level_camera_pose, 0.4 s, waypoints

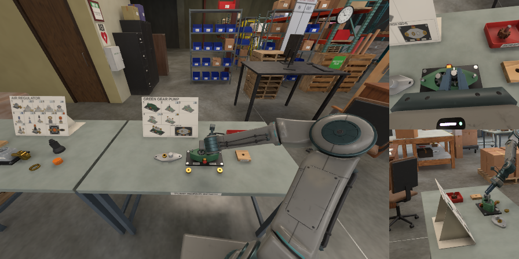R 81 532 551, 2 71 70, 100 -1 -2, 13. Camera 649, 0 60 80, 100 0 0
R520633388502571570600499498013

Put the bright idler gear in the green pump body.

R520635388501571571600500498007
